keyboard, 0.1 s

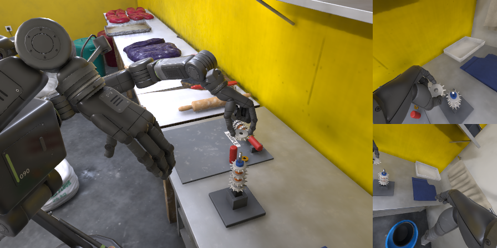R -96 307 359, 0 100 0, 95 0 -30, 96, tips 15 -12 123, 21 106 124, 4 106 125, -13 107 122, -28 104 102. L 144 458 640, 3 93 -38, -100 2 -4, 21, tips 15 -24 125, 15 -75 126, 6 -45 62, -10 -43 56, -22 -42 51. Base. Camera 731, -2 55 83, 100 4 0

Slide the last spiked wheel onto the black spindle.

L> a1 s4 x15
